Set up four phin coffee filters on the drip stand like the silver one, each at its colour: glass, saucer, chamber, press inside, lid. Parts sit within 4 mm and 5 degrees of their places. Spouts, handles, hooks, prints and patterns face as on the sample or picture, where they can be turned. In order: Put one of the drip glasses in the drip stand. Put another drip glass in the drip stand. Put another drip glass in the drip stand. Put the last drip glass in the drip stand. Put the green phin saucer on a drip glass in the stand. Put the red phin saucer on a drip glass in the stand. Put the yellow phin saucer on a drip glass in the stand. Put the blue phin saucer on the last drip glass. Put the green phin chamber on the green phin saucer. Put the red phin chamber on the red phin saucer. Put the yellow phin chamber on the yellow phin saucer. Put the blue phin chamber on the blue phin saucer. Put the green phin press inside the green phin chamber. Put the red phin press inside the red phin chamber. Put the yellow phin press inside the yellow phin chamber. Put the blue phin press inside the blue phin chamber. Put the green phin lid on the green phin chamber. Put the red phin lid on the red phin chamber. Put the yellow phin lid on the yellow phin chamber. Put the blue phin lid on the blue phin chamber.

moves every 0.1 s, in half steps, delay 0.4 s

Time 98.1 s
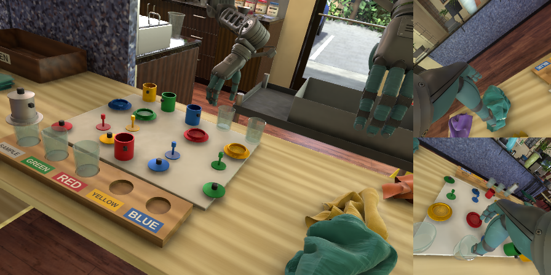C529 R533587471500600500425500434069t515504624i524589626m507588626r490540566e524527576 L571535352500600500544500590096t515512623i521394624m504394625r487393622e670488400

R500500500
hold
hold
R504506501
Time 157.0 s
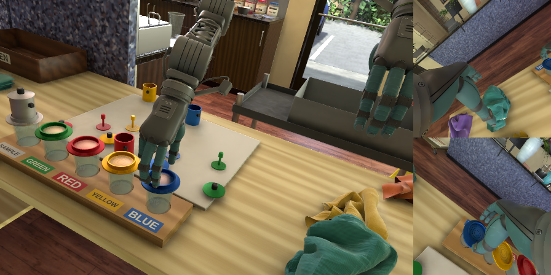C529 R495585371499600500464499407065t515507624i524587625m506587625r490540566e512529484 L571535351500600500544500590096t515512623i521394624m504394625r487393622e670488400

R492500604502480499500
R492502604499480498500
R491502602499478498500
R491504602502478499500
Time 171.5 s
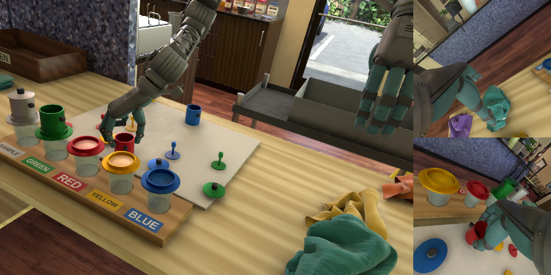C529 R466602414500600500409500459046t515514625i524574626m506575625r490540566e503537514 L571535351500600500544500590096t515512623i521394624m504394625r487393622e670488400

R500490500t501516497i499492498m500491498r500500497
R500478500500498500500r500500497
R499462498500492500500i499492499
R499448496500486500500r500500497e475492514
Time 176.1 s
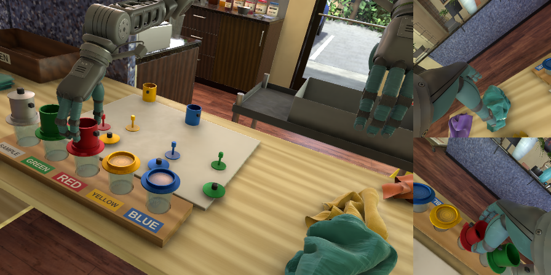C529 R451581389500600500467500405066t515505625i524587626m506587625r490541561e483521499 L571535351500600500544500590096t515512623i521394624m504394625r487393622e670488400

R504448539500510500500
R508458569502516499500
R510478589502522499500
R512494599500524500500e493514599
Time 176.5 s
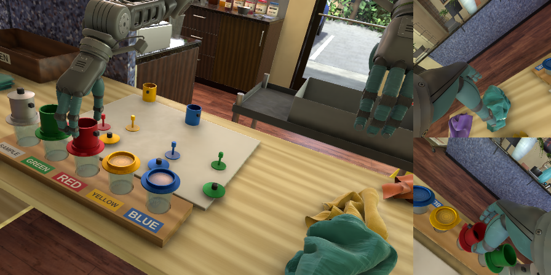C529 R451576390500600500466499406065t515506625i524587626m506587625r490540566e482521501 L571535351500600500544500590096t515512623i521394624m504394625r487393622e670488400

R513504603500526500500
R513508603500528500500
R514510601499528498500
R512512601501528497500
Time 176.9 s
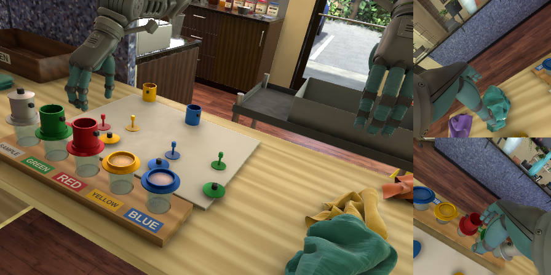C529 R453570408500600500453500412065t515507625i524587626m506587625r490540566e479525519 L571535351500600500544500590096t515512623i521394624m504394625r487393622e670488400

R510516602502530499500
R512518599502532499500
R513518599500532500500
R512518599500532500500
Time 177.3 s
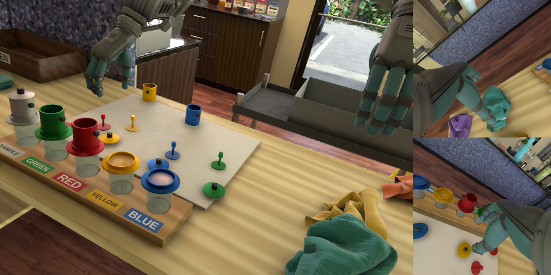C529 R456572430500600499435500424065t515507625i524587626m506587625r490540566e482526540 L571535351500600500544500590096t515512623i521394624m504394625r487393622e670488400

R512520601502530499500
R512522599502530499500
R512524599501530502500e548482569
R513524599501530502500
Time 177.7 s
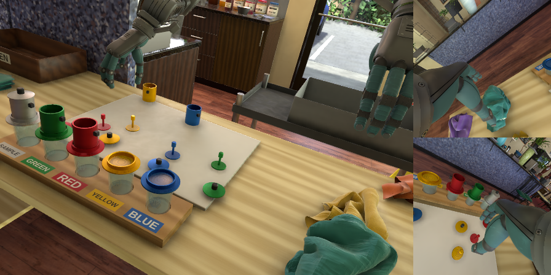C529 R458575452500600499419500442065t515507625i524587626m506587625r490540566e490525558 L571535351500600500544500590096t515512623i521394624m504394625r487393622e670488400

R513524599502530499500
R512526599502530499500
R512528599500528500500e560472554
R513528597500526500500
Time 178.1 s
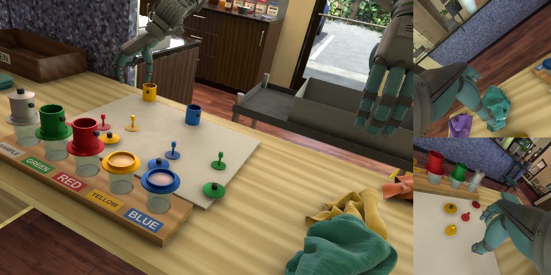C529 R461580474500600499408499461065t515507625i524587626m506587625r490540566e501521574 L571535351500600500544500590096t515512623i521394624m504394625r487393622e670488400

R510530596500524500500
R512534587500522500500
R509534573502518499500e544480524
R505528547502512499500e525488513
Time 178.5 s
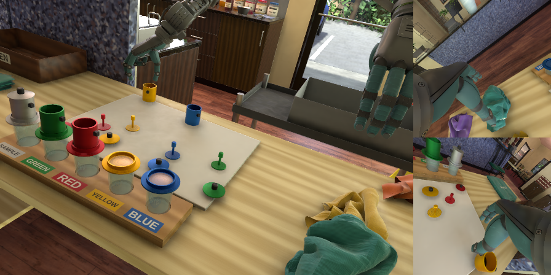C529 R464586496500600500402500482065t515507625i524587626m506587625r490540566e514515586 L571535352500600500544500590096t515512623i521394624m504394625r487393622e670488400

R501520521e511498503
R501514504e504502499
Re499502498
hold
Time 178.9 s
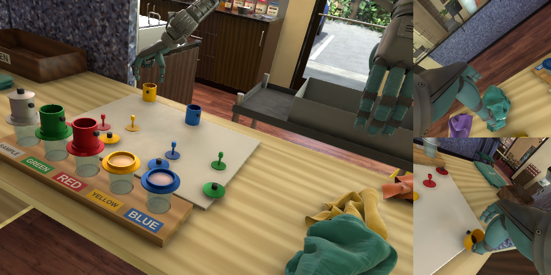C529 R465593511500600500400500495065t515507625i524587626m506587625r490540566e524511591 L571535352500600500544500590096t515512623i521394624m504394625r487393622e670488400

hold
hold
hold
R503506501
R503516503
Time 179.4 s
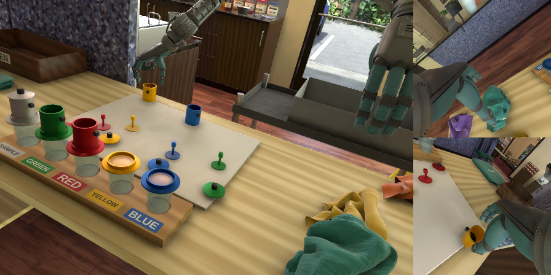C529 R466595512500600500400500495065t515507625i524587626m506587625r490540566e524511591 L571535351500600500544500590096t515512623i521394624m504394625r487393622e670488400

R503526501
R500530500
R500526500
R500518500
R500510500
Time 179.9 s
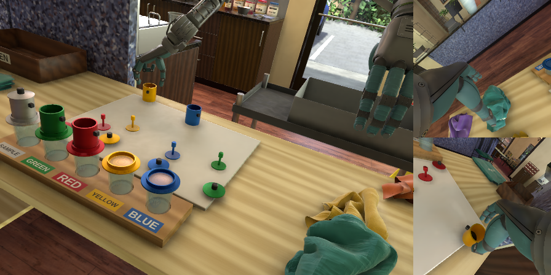C529 R466598512500600500400500495065t515507625i524587626m506587625r490540566e525513590 L571535352500600500544500590096t515512623i521394624m504394625r487393622e670488400

hold
hold
hold
Rt500504500i500496500m500495500
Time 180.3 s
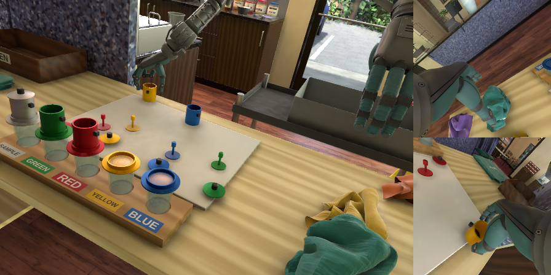C529 R466602512500600500400500496065t515507625i524587626m506587625r490540566e526514589 L571535351500600500544500590096t515512623i521394624m504394625r487393622e670488400

hold
Rt500504500i500496500m500495500
Rt500504500i500496500m500495500
Rt500504500i500496500m500495500
Rt500504500i500495500m500495500
Rt500504500i500495500m500495500
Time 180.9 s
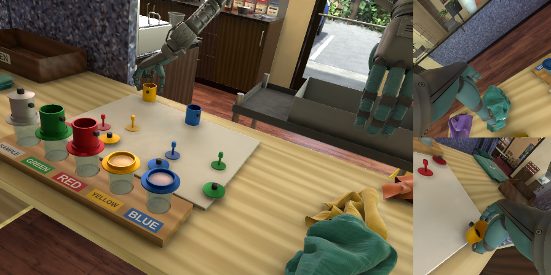C529 R466602512500600500400500496058t515510625i524583626m506583625r490540566e526514589 L571535351500600500544500590096t515512623i521394624m504394625r487393622e670488400

Rt500504500i500495500m500495500
Rt500499500i500494500m500499500
Rt500500499i500499500m500499500
Rt500507499i500498499m500497499
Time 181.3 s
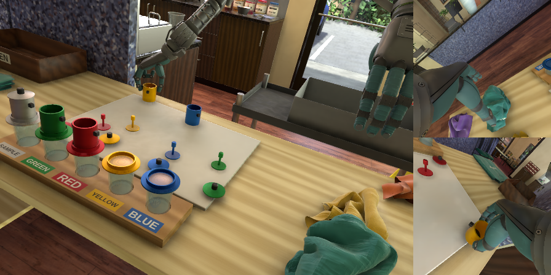C529 R466602512500600500400500495048t515514625i523578626m506577625r490540566e526514589 L571535351500600500544500590096t515512623i521394624m504394625r487393622e670488400

Rt501514498i500496499m500494498r500500497
Rt501516498i499493499m500493498
Rm500493498r500500497
R499490498t501515498i499492499m500492498r500500497
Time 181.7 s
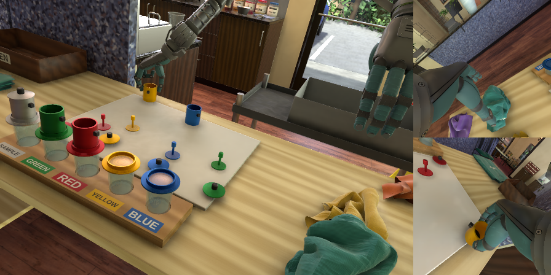C529 R466602512500600500400500495047t515513624i524575626m506575626r490540566e526514589 L571535351500600500544500590096t515512623i521394624m504394625r487393622e670488400

R501474496500498500500e493488511
R500462475500494500500r500500497e483494506
R502462441500488500500e470512487
R504466408500480500500r500501497e458528469
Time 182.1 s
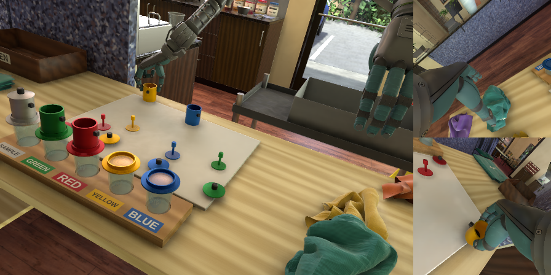C529 R466602512500600500400500495044t515516624i524575626m506574625r490540563e526514589 L571535351500600500544500590096t515512623i521394624m504394625r487393622e670488400

R506470395500478500500e453536459
R506474395500476500500e450538451
R506476395500474500500r500501498e451534447
R506478395500472500500e452532442
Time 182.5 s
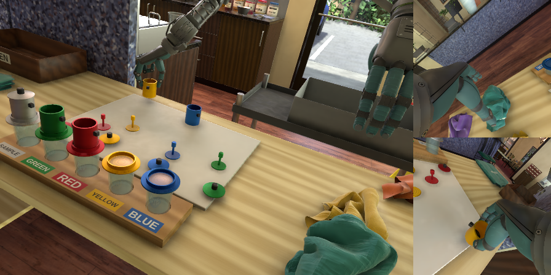C529 R466594503500600500401500489043t515516624i524574626m506574625r490540559e520516586 L571535352500600500544500590096t515512623i521394624m504394625r487393622e670488400

R506478395500472500500e452530438
R506480395498472501500r500501499e453528433
R505480393498470501500
R505480393499468498500
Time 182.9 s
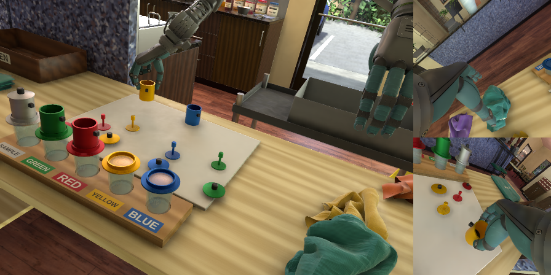C529 R468589480500600501404500470043t515516624i524574626m506574625r490542557e509524574 L571535351500600500544500590096t515512623i521394624m504394625r487393622e670488400

R505480393499470498500
R506482395500470500500
R506482395500470500500
R505482393497470499500
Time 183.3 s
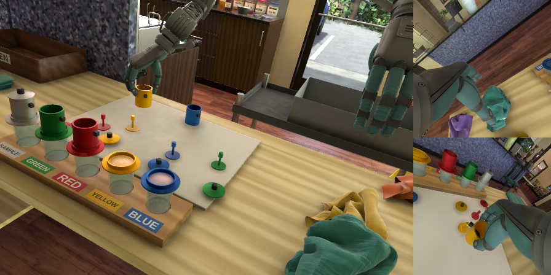C529 R469585457499600500413500450043t515516624i524574626m506574625r490543555e499530558 L571535352500600500544500590096t515512623i521394624m504394625r487393622e670488400

R505482393497470499500
R506484395500470500500
R505484393500472500500
R505486393498472501500
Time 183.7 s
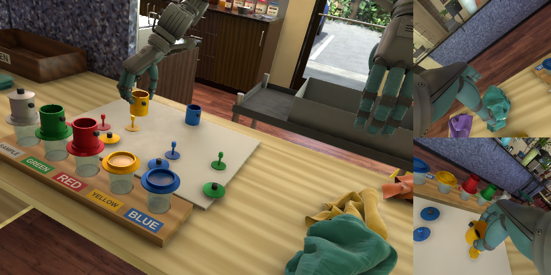C529 R470581434500600501427500432043t515516624i524574626m506574625r490543555e493533540 L571535351500600500544500590096t515512623i521394624m504394625r487393622e670488400

R505486393498474501500
R505488393500474500500
R505490393499476498500
R504494402497480499500
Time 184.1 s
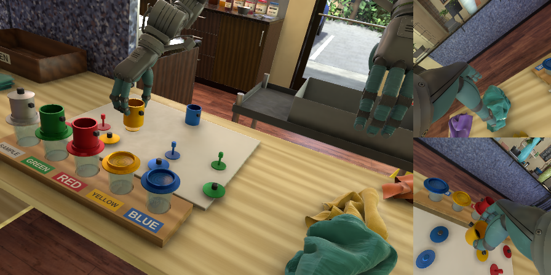C529 R471577411500600501444500417043t515516624i524574626m506574625r490543555e490532519 L571535351500600500544500590096t515512623i521394624m504394625r487393622e670488400

R505502418498484501500
R503508444500488500500
R500512475
R499512496
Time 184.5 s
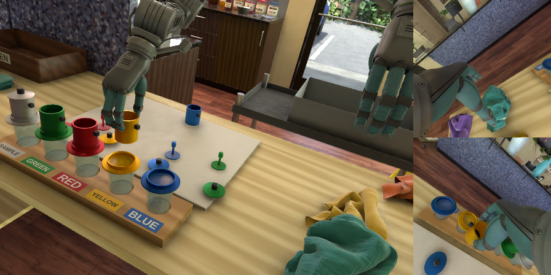C529 R472575387500600500460501408043t515516624i524574626m506574625r490543555e490526498 L571535351500600500544500590096t515512623i521394624m504394625r487393622e670488400

hold
hold
hold
hold
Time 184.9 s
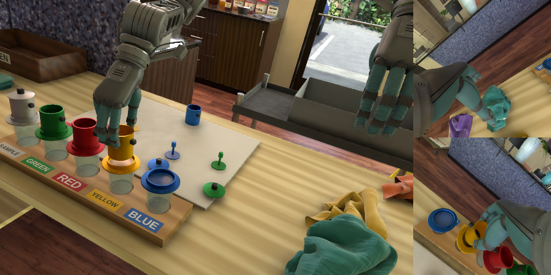C529 R473577377500600501467501406043t515516624i524574626m506574625r490543555e492523490 L571535351500600500544500590096t515512623i521394624m504394625r487393622e670488400

hold
R501504502
R503508503
R503512501
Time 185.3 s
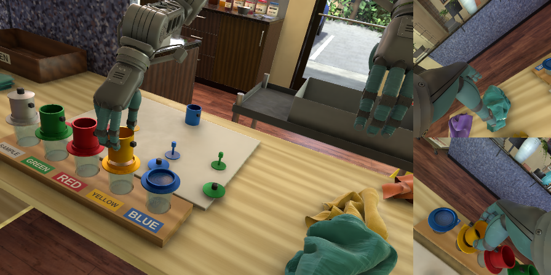C529 R473577378500600500467500406043t515516624i524574626m506574625r490543555e492523490 L571535351500600500544500590096t515512623i521394624m504394625r487393622e670488400

R502512499
R500510500
R498510501
hold
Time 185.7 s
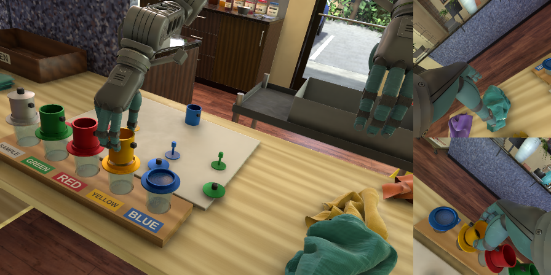C529 R473579378501600500466501406043t515516624i524574626m506574625r490543555e492524491 L571535352500600500544500590096t515512623i521394624m504394625r487393622e670488400

R499504498
hold
R500500500
hold
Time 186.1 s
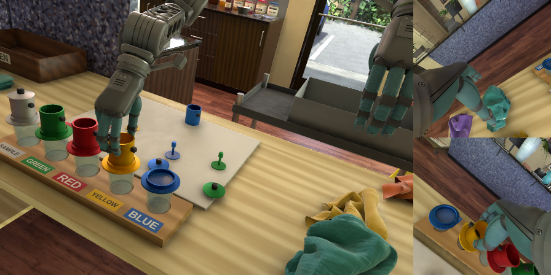C529 R473581378500600500467500406043t515516624i524574626m506574625r490543555e493524490 L571535351500600500544500590096t515512623i521394624m504394625r487393622e670488400

hold
hold
Rt500508499i499496499m500496499
Rt500501500i500499500m500499500
Rt500498500i500502500m500502500
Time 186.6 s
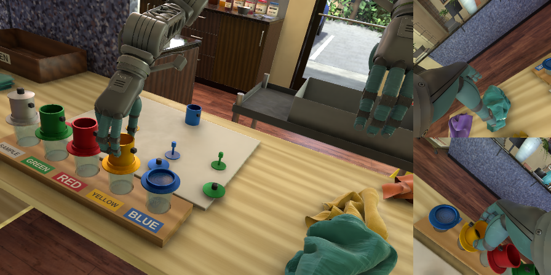C529 R473581378500600500467500406043t515516624i524574626m506574625r490543555e493524490 L571535351500600500544500590096t515512623i521394624m504394625r487393622e670488400

Rt500496500i500504500m500504500
Rt500492500i500511500m500511500r500499502
Rt500491500i500511500m500511500r500499505
Rt500495500r500499505
Rt500499500r500499505
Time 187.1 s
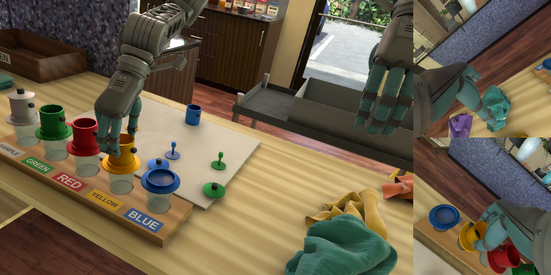C529 R473581378500600500466500406048t515513624i524576626m506576625r490543555e493524490 L571535351500600500544500590096t515512623i521394624m504394625r487393622e670488400

R500492500t500501500r500499505
R500474500r500499505
R502456508e484498516
R510442524498504501500e479504532
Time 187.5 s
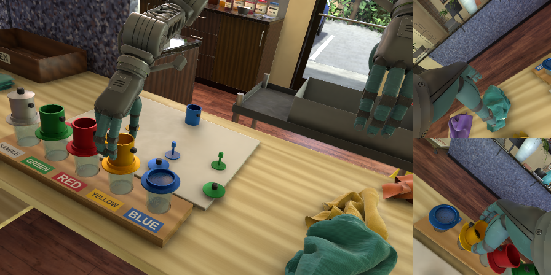C529 R473581378500600500466500406066t515506624i524587626m507587625r490541561e493524490 L571535351500600500544500590096t515512623i521394624m504394625r487393622e670488400

R519452551500508500500
R528482579500512500500
R536506596500516500500
R538516603502518499500
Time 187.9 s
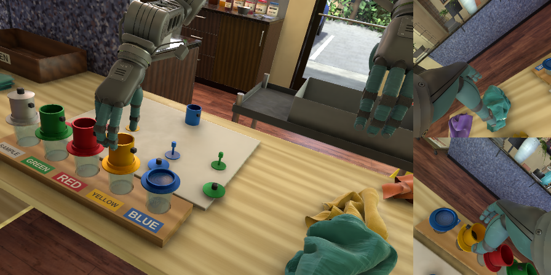C529 R474572380500600500465500406066t515507624i524587626m507587625r490540566e490524494 L571535351500600500544500590096t515512623i521394624m504394625r487393622e670488400

R536518602502518499500
R536520602500518500500
R536522604500520500500
R536524602502522499500
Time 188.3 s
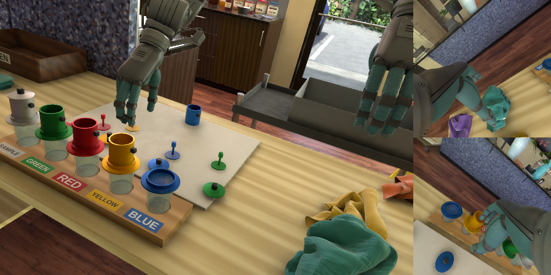C529 R481571399500600500455500411066t515507624i524587626m506587625r490540566e490531512 L571535352500600500544500590096t515512623i521394624m504394625r487393622e670488400

R537524599502522499500
R537524599502522499500
R536526602500520500500e527492588
R535526600500520500500e527486588
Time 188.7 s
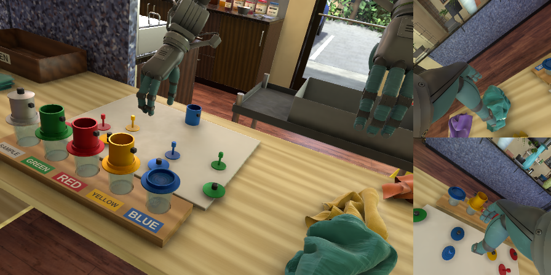C529 R489576422500600500442500418066t515507624i524587626m506587625r490540566e495535533 L571535352500600500544500590096t515512623i521394624m504394625r487393622e670488400

R535526600502520499500e532482584
R537528599502520499500e538476582
R536530598500520500500e537470581
R534532598500518500500e536466577
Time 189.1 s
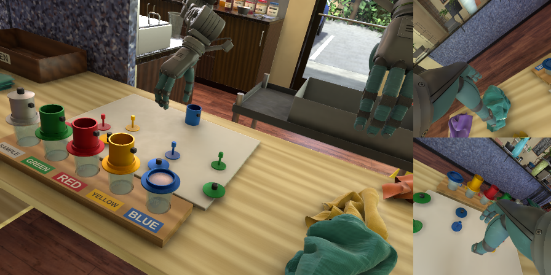C529 R496581444500600499430499429066t515507624i524587626m506587625r490540566e501533553 L571535352500600500544500590096t515512623i521394624m504394625r487393622e670488400

R532534591500514500500e533466567
R527536575502512499500e528470552
R519532551500508500500e521480531
R509524522500504500500e510494511
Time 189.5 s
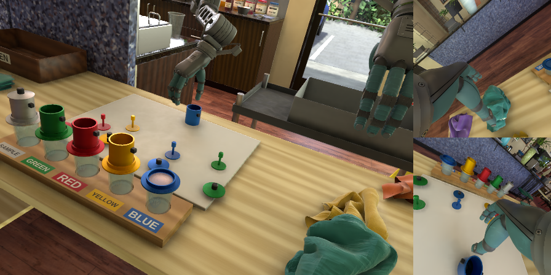C529 R504587465500600499420500440066t515507624i524587626m506587625r490540566e509527571 L571535351500600500544500590096t515512623i521394624m504394625r487393622e670488400

R502514506
hold
hold
hold
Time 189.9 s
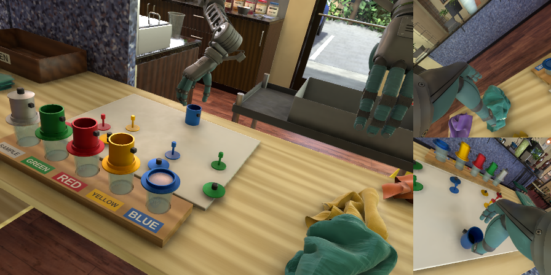C529 R508594477500600500417500445066t515507624i524587626m506587625r490540566e513522579 L571536352500600500544500590096t515512623i521394624m504394625r487393622e670488400

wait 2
R504508499
R506516500
R504526501
R502532499
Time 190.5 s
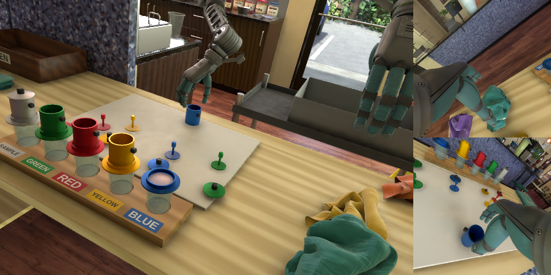C529 R508595477500600500417500445066t515507624i524587626m506587625r490540566e513522578 L571535351500600500544500590096t515512623i521394624m504394625r487393622e670488400

R500526500
R500518500
hold
hold
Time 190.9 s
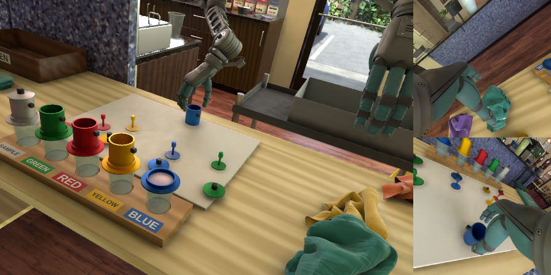C529 R509600477500600500417500445066t515507624i524587626m506587625r490540566e515524577 L571535351500600500544500590096t515512623i521394624m504394625r487393622e670488400

hold
R500500500t500506500i500496500m500495500
hold
Ri500496500m500495500
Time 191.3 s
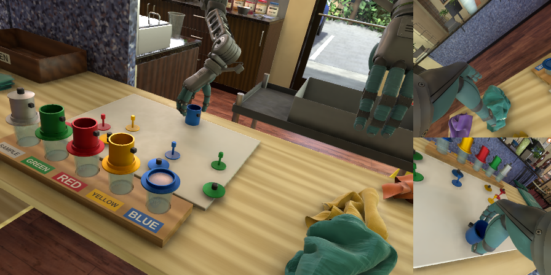C529 R509602477500600500417500445066t515507624i524587626m506587625r490540566e515524577 L571535351500600500544500590096t515512623i521394624m504394625r487393622e670488400

Rt500504500i500496500m500495500
Rt500504500i500495500m500495500
Rt500504500i500495500m500495500
Rt500504500i500495500m500495500
Rt500504500i500495500m500495500
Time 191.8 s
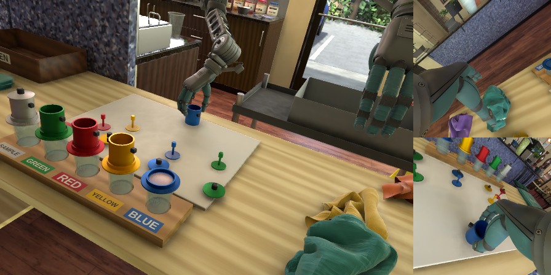C529 R509602477500600500417500445054t515513624i524582626m506581625r490540566e515524577 L571535351500600500544500590096t515512623i521394624m504394625r487393622e670488400

Rt500499500i500494500m500500499
Rt500502500i500499500m500498500
Rt500508499i499497499m500496499r500500499
Rt501515498i499495499m500493499r500500497
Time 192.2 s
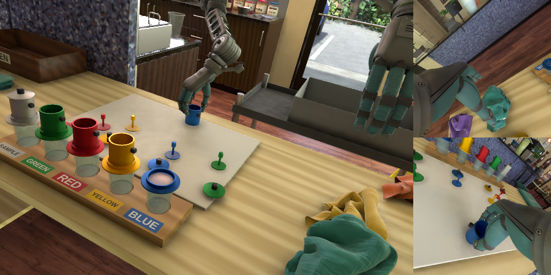C529 R509602477500600500417500445046t515515624i524577626m506576626r490540566e515524577 L571535351500600500544500590096t515512623i521394624m504394625r487393622e670488400

R500490500t501516498i499494499m500493498
R499474496t501516498i499492499m500492498r500500497
R496462474500498500500r500500497
R493460439501492502500e485524461
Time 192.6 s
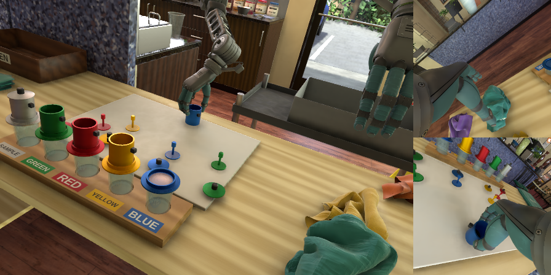C529 R509602477500600500417500445045t515516624i524575625m506575625r490540564e515524577 L571535351500600500544500590096t515512623i521394624m504394625r487393622e670488400

R490462411500488500500r500500497e481538435
R488466399500488500500e481544422
R487470397500486500500r500501497
R487472395500484500500
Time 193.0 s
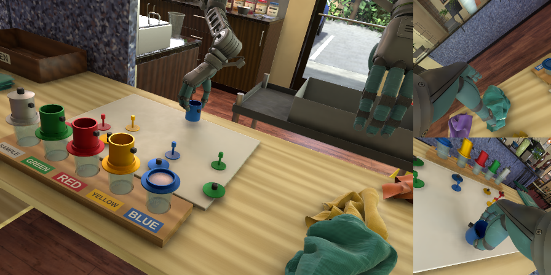C529 R508595471500600500418500443044t515516624i524575625m507575625r490540561e514526574 L571535352500600500544500590096t515512623i521394624m504394625r487393622e670488400

R487474395500484500500
R485474396500484500500r500501499
R487476395500484500500
R487476395500484500500e480508406
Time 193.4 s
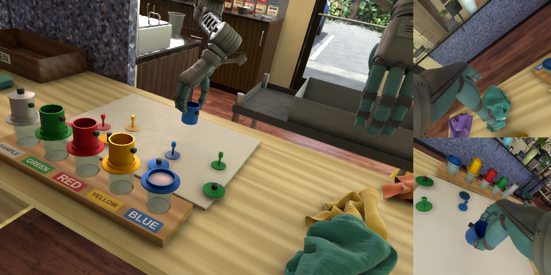C529 R505589448500600500425500434044t515516624i524575626m507575625r490541557e510535556 L571535352500600500544500590096t515512623i521394624m504394625r487393622e670488400

R487478395498482501500r499501499e478502406
R485478396498482501500e482496407
R487480395499484498500e488492405
R487480395499484498500e490486404
